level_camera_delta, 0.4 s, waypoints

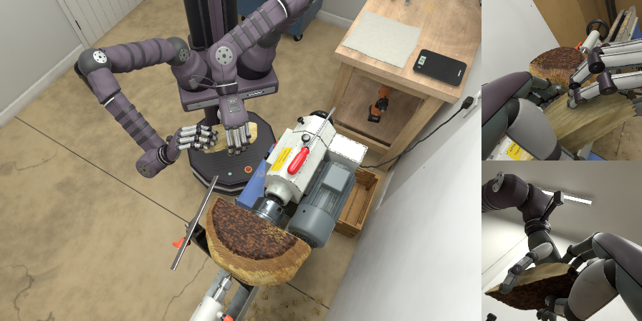R -107 799 507, 100 -2 -2, -2 -100 10, 26, tips 16 20 139, 23 63 141, 4 59 141, -13 55 136, -28 57 121. L -66 824 519, -6 98 -16, -31 14 94, 84, tips 15 9 140, 21 -91 141, 4 -89 141, -12 -90 136, -28 -92 121. Camera 2053, -3 88 48, 100 3 0

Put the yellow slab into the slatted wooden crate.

R500499500500501500485t506540485i497475489m500489495r500499500 L500499500500500500491t500499500i500508500m500508500r500508500l500507500
